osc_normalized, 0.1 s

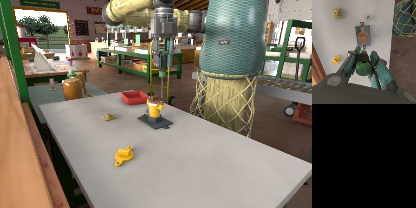R 731 -111 250, 0 0 -100, -69 72 0, 28. Camera 1374 209 331, -84 -45 -32, -48 88 2

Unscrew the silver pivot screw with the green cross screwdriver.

[0.002, -0.004, 0.025, 0.000, 0.000, 0.000, 0.73]
